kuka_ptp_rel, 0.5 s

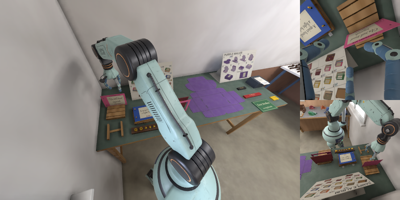R joints 3 37 66 -1 74 -3, 590 -37 244, -6 -2 -100, 100 0 -6, 76, tips 0 -54 147, 35 20 147, -38 21 147. Torso joints 302. Base. Head -43 50. Camera 27 157 731, 47 -45 -76, -69 -73 0

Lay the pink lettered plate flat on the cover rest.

PTP_REL {A1 -3.57, A2 13.96, A3 -18.56, A4 -2.06, A5 7.50, A6 33.97}
GRIP(38.8)
SET_thumb({thumb_x 0.0, thumb_y 17.7, thumb_z 0.0})
SET_index({index_x -9.4, index_y -5.6, index_z 0.2})
SET_middle({middle_x 11.4, middle_y -5.7, middle_z 0.1})
